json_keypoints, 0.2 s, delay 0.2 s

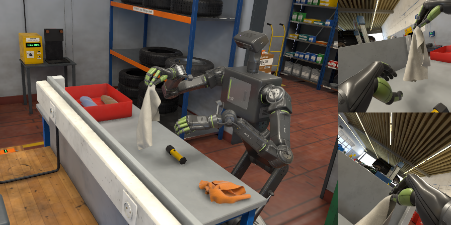R 607 -81 1223, 79 21 -57, 56 15 82, 0, tips 16 43 125, 22 52 126, 2 47 126, -13 46 122, -28 49 109. L 535 111 1054, 26 -59 -76, -87 20 -45, 44, tips 15 -19 125, 21 -77 125, 4 -78 125, -12 -78 122, -28 -80 110. Base. Camera 1379 1242 1670, -52 -78 -36, -84 53 8
{"right": {"points": [511.8, -106.1, 1291.9, 601.2, -82.6, 1214.7, 612.3, -79.7, 1231.1], "thumb": [15.5, 42.8, 125.4], "index": [22.3, 51.5, 126.1], "middle": [2.2, 47.0, 125.6], "ring": [-12.8, 46.5, 121.8], "little": [-28.0, 48.8, 109.3]}, "left": {"points": [503.9, 182.0, 1145.3, 507.3, 116.9, 1039.6, 562.7, 104.5, 1068.2], "thumb": [15.1, -18.6, 124.5], "index": [21.1, -76.6, 125.4], "middle": [4.2, -77.7, 125.3], "ring": [-12.1, -78.5, 121.5], "little": [-27.7, -80.4, 109.6]}, "base": [0.0, 0.0, 0.000]}

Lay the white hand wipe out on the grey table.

{"right": {"points": [511.6, -106.3, 1291.8, 601.2, -82.7, 1214.8, 612.3, -79.8, 1231.2], "thumb": [18.6, 75.3, 110.1], "index": [19.1, 31.8, 117.1], "middle": [4.5, 39.3, 121.2], "ring": [-12.8, 47.1, 121.7]}, "left": {"points": [510.6, 160.3, 1140.5, 508.8, 75.2, 1050.2, 568.4, 73.6, 1073.0], "thumb": [15.1, -17.2, 123.6], "index": [21.1, -76.4, 125.4], "middle": [4.2, -76.6, 125.3], "ring": [-12.2, -77.2, 121.5], "little": [-27.7, -79.1, 109.6]}, "base": [0.0, 0.1, 0.000]}
